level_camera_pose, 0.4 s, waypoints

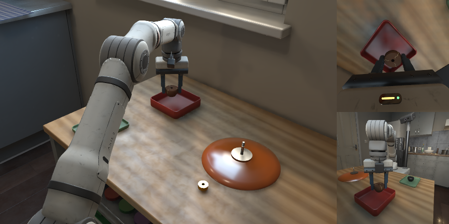R 14 575 1042, 0 100 1, -100 0 -5, 48. Base. Camera 1404, 0 54 84, 100 0 0
R503644511500600501400500495048 B500500500

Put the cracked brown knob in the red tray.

R505649510500600501400500495035
